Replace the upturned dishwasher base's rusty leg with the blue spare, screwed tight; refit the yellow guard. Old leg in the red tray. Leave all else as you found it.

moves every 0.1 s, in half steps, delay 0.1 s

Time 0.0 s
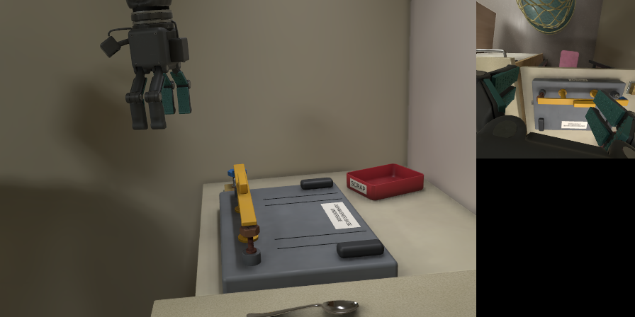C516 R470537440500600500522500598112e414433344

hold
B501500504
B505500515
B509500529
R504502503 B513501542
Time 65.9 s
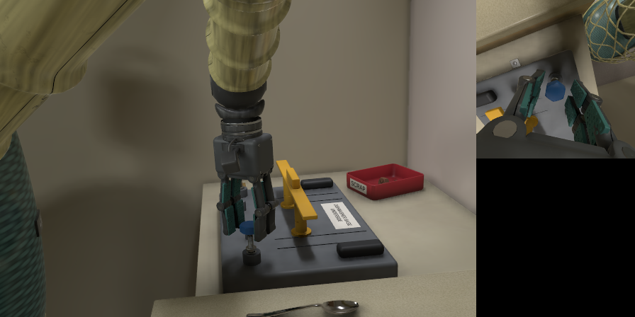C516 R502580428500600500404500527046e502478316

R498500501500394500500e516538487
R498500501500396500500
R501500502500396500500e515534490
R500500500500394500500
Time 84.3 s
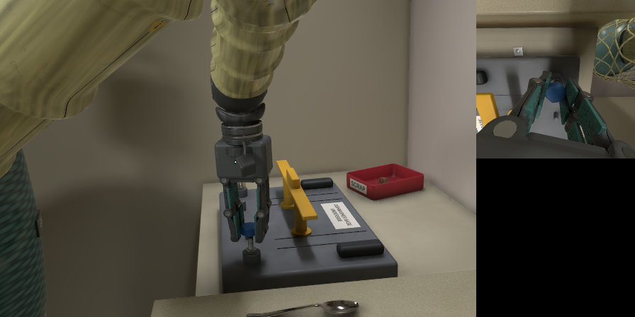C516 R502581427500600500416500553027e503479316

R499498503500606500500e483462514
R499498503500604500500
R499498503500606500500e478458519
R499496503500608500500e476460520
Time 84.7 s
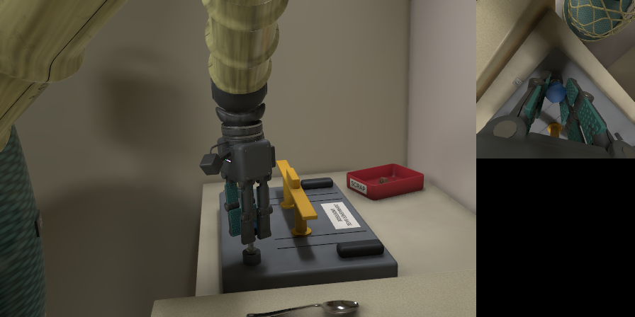C516 R502581427500600500469500595027e498470320

R499496503500610500500
R498496501500610500500e470450528
R498496501500610500500e470452528
R498496501500610500500e468450533
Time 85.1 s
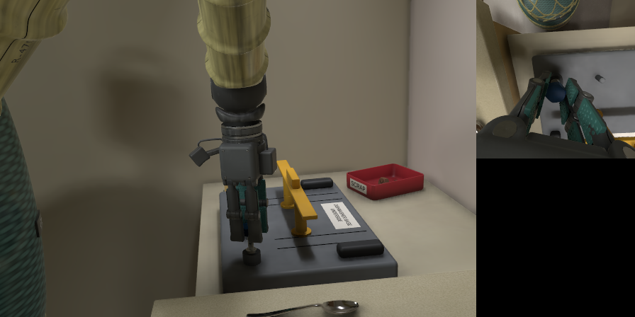C516 R502581427500600500548500588027e492460325

R498496501500588500500
R498496501500554500519
R498496501500528500500e490488510
hold
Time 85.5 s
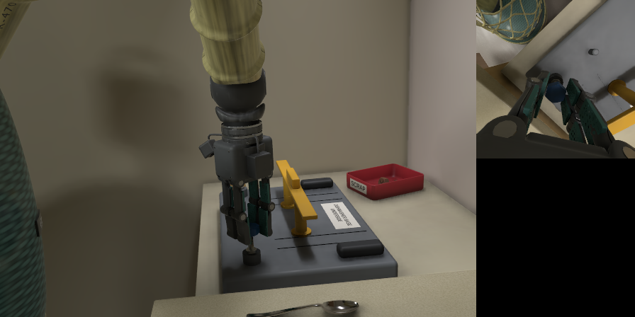C516 R501581428500600500583500556046e488453330

hold
hold
hold
R498500501500484500500
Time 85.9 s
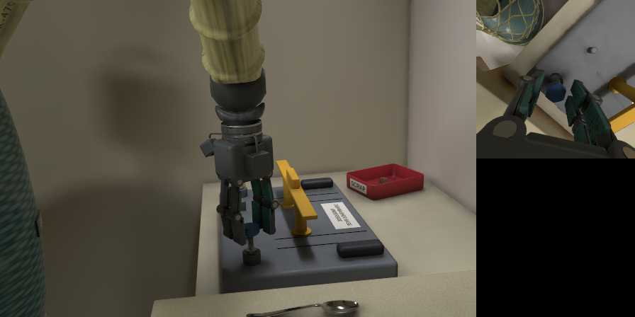C516 R501581428500600500583500556046e488453330

R500500500500464500500
R500500500500432500500e525536475
R500500500500404500500e536552465
R500502500500390500500e536556465
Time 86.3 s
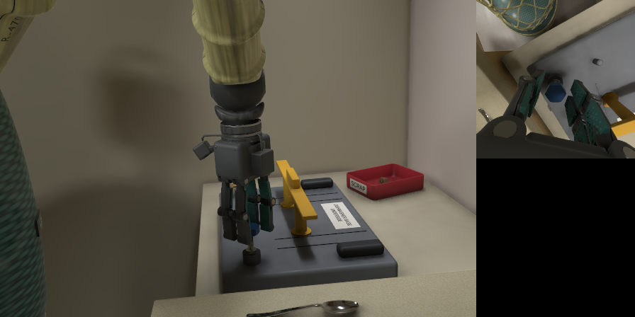C516 R501581428500600500548500588046e493460325

R501500502500388500500e531554469
R499500503500390500500
R501500502500394500500e526546477
R500500500500394500500
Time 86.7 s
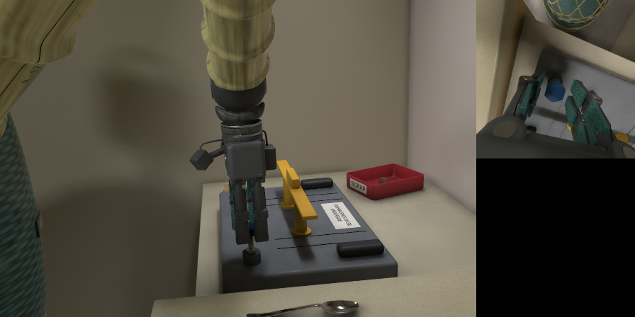C516 R501581428500600500468500595046e499471319

R500502500500394500500e522542481
R498500501500394500500
R498500501500394500500e519540485
R500500500500394500500
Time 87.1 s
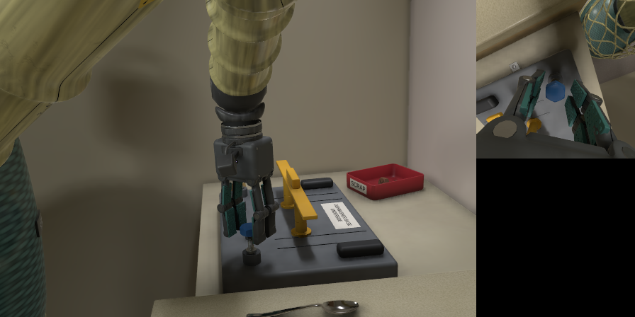C516 R501581428500600500410500543046e503479316

R500502500500394500500e516538487
R500500500500396500500
R499500503500394500500e515534490
R501500502500394500500
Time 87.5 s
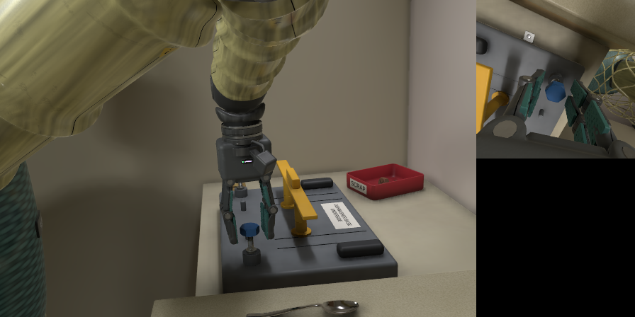C516 R502581428500600500406500466046e506487313

R500502500500394500500e513532491
R500500500500394500500
R498500501500394500500e511530492
R500500500500394500500
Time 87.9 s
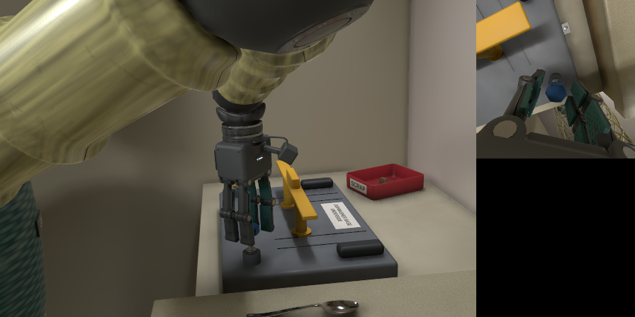C516 R502581428500600500459500409046e508493311

R500502500500394500500e510528493
R500500500500394500500
R498500501500394500500e509526495
R499500503500394500500
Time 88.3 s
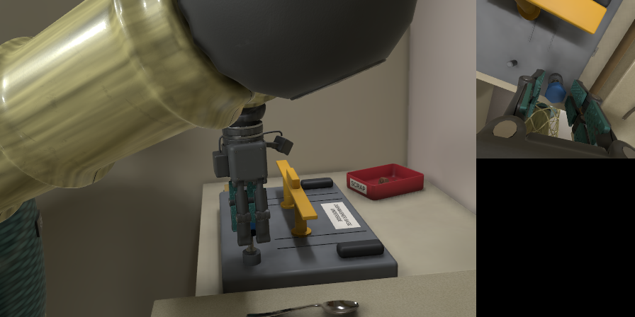C516 R502581428500600500537500407046e510499310

R500500500500398500500e509526495
R500500500500402500500
R500502500500422500500
R499500503500448500500e504512498
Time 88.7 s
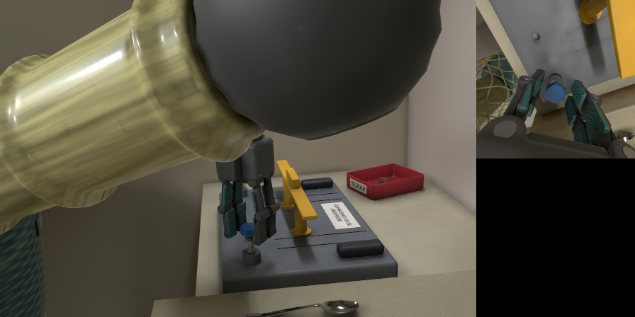C516 R502582428500600500590500457046e512503310

R499498503500474500500
R500500500
hold
R498500501500502500460
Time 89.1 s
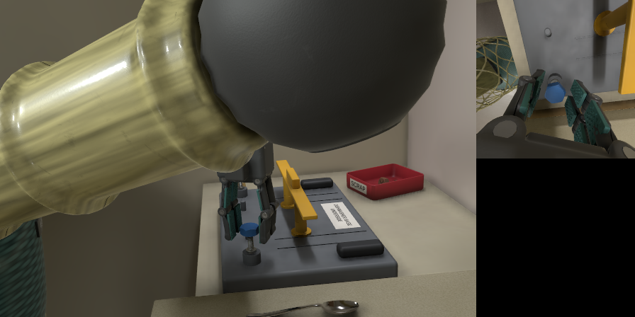C516 R502581428500600500593500463046e512504309

R498500501500500500460
R500500500500500500460
R500500500500500500470
hold
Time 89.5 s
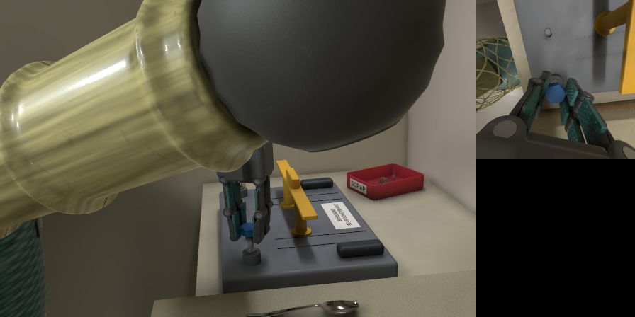C516 R502581428500600500593500463027e512504309

hold
R500500500500532500500
R500500500500564500500e496488502
R500500500500576500500
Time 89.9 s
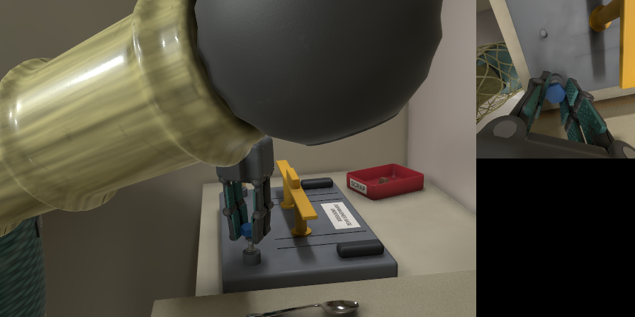C516 R502581428500600500582500443027e512502310

R498500501500574500500e496486502
R498500501500574500500
R498500501500574500500e495486503
R498500501500574500500
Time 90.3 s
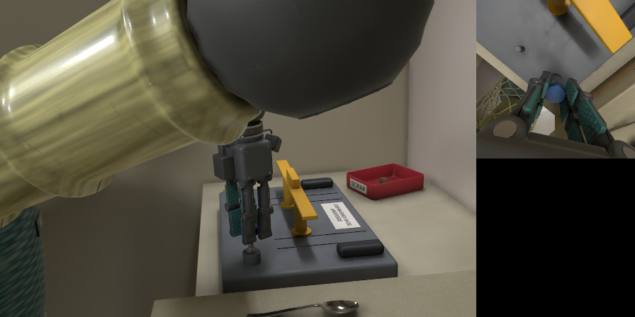C516 R502581427500600500539500408027e510499310

R498500501500570500500e495486503
R498500501500552500500
R498500501500534500500
R499500503500526500500
